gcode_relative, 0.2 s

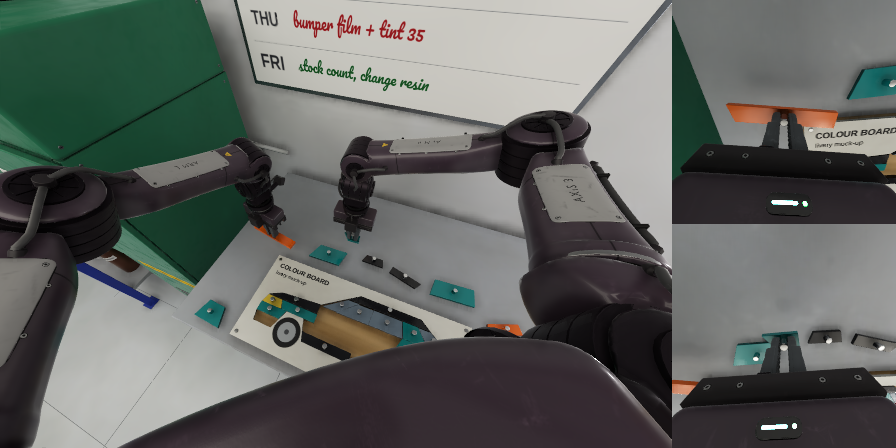R 499 -186 65, 0 0 -100, -59 -81 0, 11. L 583 52 64, 1 0 -100, -75 -66 0, 11. Base. Camera 130 -23 646, 58 -17 -80, -28 -96 0

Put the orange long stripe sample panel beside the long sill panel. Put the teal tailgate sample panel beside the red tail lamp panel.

T1 G91 G1 X-38.7 Y5.0 Z5.8 A0.0 B-0.2 C4.2 S0.0
T2 G91 G1 X-47.6 Y13.8 Z7.0 A0.3 B0.1 C6.8 S0.0
